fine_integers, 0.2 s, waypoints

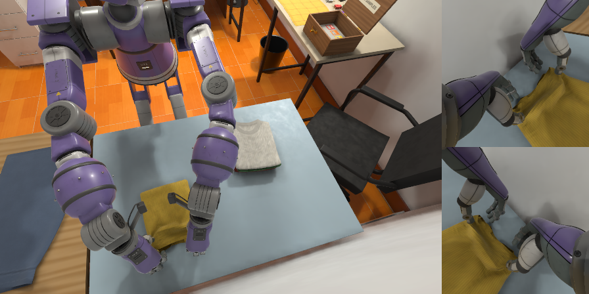R 704 -57 48, -23 3 -97, 90 39 -20, 36, tips 15 21 124, 21 73 125, 4 72 125, -13 73 122. L 694 58 45, -23 -7 -97, -94 27 21, 36, tips 15 -22 124, 21 -72 125, 4 -72 125, -13 -73 122. Base. Camera 779 101 758, -46 15 -88, 25 97 4
70430,-5736,4750,-16266,-24360,1505,3632,1482,2119,12432,2125,7265,12497,371,7237,12540,-1285,7284,12196,69436,5818,4507,17629,-23171,-1317,3553,1527,-2173,12393,2110,-7228,12521,382,-7224,12523,-1264,-7292,12183,0,0,0

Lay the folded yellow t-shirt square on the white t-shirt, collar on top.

70468,-5709,4643,-16521,-24331,1134,4399,1482,1619,12432,2125,7765,12497,371,7837,12540,-1285,7884,12196,69477,5799,4399,18010,-23075,-998,4448,1527,-1573,12393,2110,-7728,12521,382,-7824,12523,-1264,-7792,12183,0,1,0
